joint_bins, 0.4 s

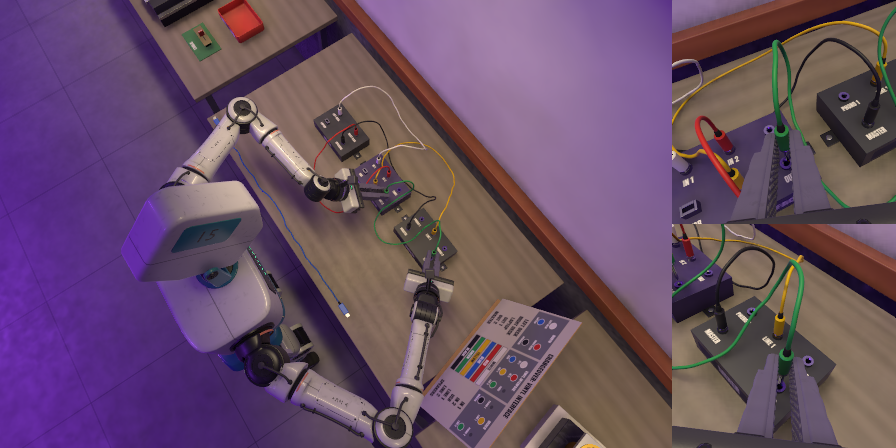R joints 93 62 -113 103 88 -19 -1, 588 -205 109, 58 51 -63, 66 -75 0, 13. L joints 84 34 -102 111 28 -59 82, 578 48 111, 73 -25 -63, -32 -95 1, 12. Torso joints 402. Base. Camera 237 -371 1459, 11 29 -95, 84 -53 -6

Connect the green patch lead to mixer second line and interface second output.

126 128 128 127 130 130 125 0 128 128 125 127 125 131 131 1 130 128 128 128
